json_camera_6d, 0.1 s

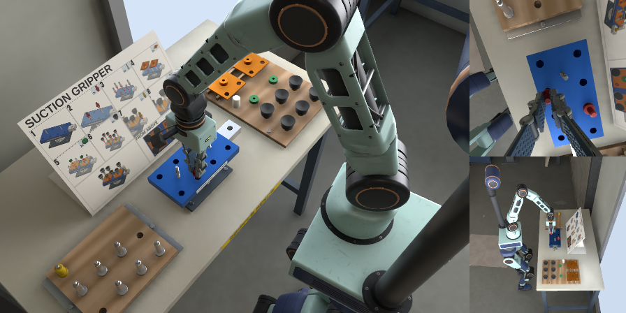R -94 26 1033, -1 58 82, -77 -52 36, 11. Base. Camera 1794, 0 -57 -82
{"arm": {"position": [-0.094, 0.026, 1.033], "rotation": [-0.633, 0.630, -0.450, -0.775, -0.520, 0.361], "gripper": 0.011}, "base": [0.000, 0.000, 0.000]}

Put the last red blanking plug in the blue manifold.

{"arm": {"position": [-0.095, 0.028, 1.037], "rotation": [-0.633, 0.630, -0.450, -0.774, -0.521, 0.360], "gripper": 0.000}, "base": [0.000, 0.000, 0.000]}
